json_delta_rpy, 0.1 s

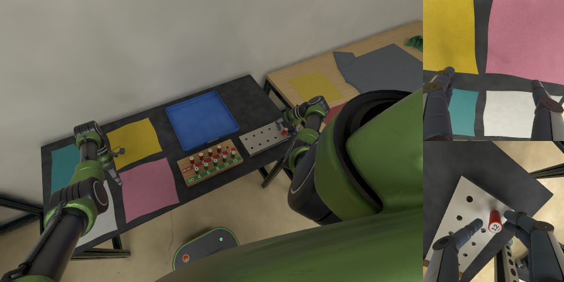R 444 -633 71, 0 0 -100, -78 -62 0, 36, tips 0 -27 145, 12 26 147, -12 26 147. L 600 220 85, 0 0 -100, -100 0 0, 126, tips 0 75 145, 12 -74 147, -12 -74 147. Base. Camera 96 -32 945, 45 -22 -86, -43 -90 0

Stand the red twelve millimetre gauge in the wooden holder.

{"right": {"position": {"x": -0.1, "y": 0.4, "z": 0.4}}}
